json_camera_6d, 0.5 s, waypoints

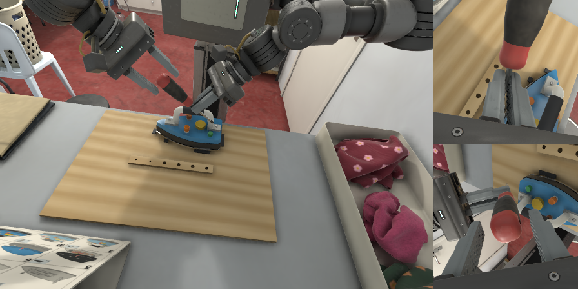R -117 -141 464, 56 41 72, -79 53 32, 52. L -52 -96 545, -76 55 36, -26 -75 61, 5. Camera 1367, 11 -65 -75
{"right": {"position": [-0.117, -0.141, 0.464], "rotation": [0.252, 0.748, -0.614, -0.789, 0.526, 0.317], "gripper": 0.052}, "left": {"position": [-0.052, -0.096, 0.545], "rotation": [-0.602, -0.369, -0.708, -0.257, -0.751, 0.609], "gripper": 0.005}}

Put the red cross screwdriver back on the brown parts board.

{"right": {"position": [-0.155, -0.169, 0.415], "rotation": [0.252, 0.749, -0.613, -0.790, 0.525, 0.317], "gripper": 0.052}, "left": {"position": [0.008, -0.050, 0.578], "rotation": [-0.631, 0.003, -0.776, -0.586, -0.657, 0.474], "gripper": 0.000}}
